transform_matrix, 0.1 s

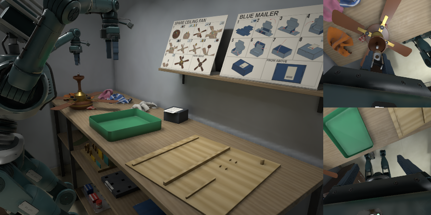R 405 -100 423, 0 0 -100, 0 -100 0, 110. L 339 665 341, 1 0 -100, -46 -89 0, 25. Base. Camera 148 -1130 477, 42 87 -26, 90 -43 1
right matrix: 1.000 -0.001 0.000 0.405 -0.001 -1.000 0.001 -0.100 0.000 -0.001 -1.000 0.423; gripper: 0.110
left matrix: 0.890 -0.457 0.005 0.339 -0.457 -0.890 -0.002 0.665 0.005 -0.001 -1.000 0.341; gripper: 0.025
base: 0.000 0.000 0.000

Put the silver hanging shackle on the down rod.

left matrix: 0.890 -0.457 0.005 0.338 -0.457 -0.890 -0.003 0.666 0.006 0.000 -1.000 0.335; gripper: 0.000
